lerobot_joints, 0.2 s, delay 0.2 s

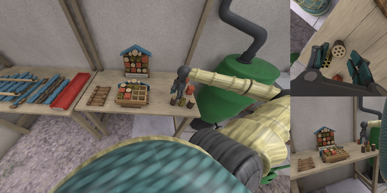R joints 146 96 26 127 -99 -88 -51, 490 -502 127, 0 -1 -100, 100 -8 0, 65. Torso joints 711. Head -26 49. Camera 120 -35 736, 58 -29 -76, -44 -90 0
{"j1.pos": 146.4, "j2.pos": 96.4, "j3.pos": 26.4, "j4.pos": 127.5, "j5.pos": -99.2, "j6.pos": -87.8, "j7.pos": -50.8, "grip.pos": 58, "t1.pos": 711.5, "pan.pos": -26.1, "tilt.pos": 49.5}

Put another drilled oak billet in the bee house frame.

{"j1.pos": 144.5, "j2.pos": 95.1, "j3.pos": 23.5, "j4.pos": 126.5, "j5.pos": -101.1, "j6.pos": -83.1, "j7.pos": -51.0, "grip.pos": 58, "t1.pos": 711.4, "pan.pos": -26.0, "tilt.pos": 49.5}
